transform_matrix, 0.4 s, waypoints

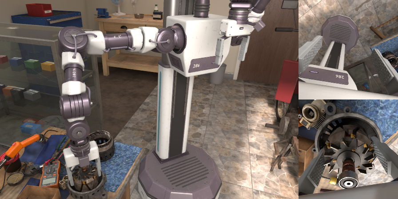R 256 -612 76, 0 0 -100, -3 100 0, 89. L 306 -46 472, 0 0 -100, 0 -100 0, 104. Camera 885 -658 711, -80 39 -46, 43 90 1
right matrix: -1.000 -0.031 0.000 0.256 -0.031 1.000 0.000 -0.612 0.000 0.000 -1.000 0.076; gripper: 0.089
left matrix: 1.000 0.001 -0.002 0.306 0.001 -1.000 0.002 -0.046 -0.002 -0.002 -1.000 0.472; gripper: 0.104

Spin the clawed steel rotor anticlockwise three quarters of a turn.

right matrix: -0.981 -0.196 -0.002 0.256 -0.196 0.981 0.003 -0.614 0.001 0.003 -1.000 0.077; gripper: 0.081
left matrix: 1.000 0.001 -0.001 0.306 0.001 -1.000 0.001 -0.047 -0.001 -0.001 -1.000 0.472
